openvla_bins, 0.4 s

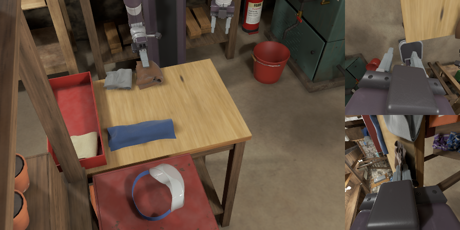R -121 -224 1619, 22 93 -28, -8 31 95, 6. L 205 -370 1548, -2 72 69, -100 -8 6, 50. Base. Camera 1874, -3 -68 -74

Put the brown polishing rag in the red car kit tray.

129 117 110 123 129 127 10 128 128 128 128 128 128 134 128 128 128
